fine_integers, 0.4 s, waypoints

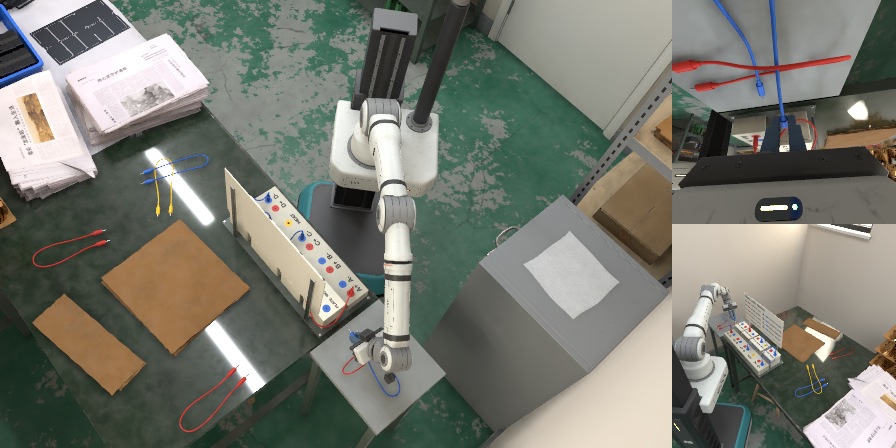R 678 7 80, -47 -40 -79, 64 -76 0, 11. Base. Camera 1343 -179 1888, -50 4 -87, -9 99 10
67783,726,7960,26023,9490,-8989,1076,0,0,0

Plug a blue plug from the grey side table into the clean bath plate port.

65469,1794,19098,29425,6278,-5488,0,0,0,-2
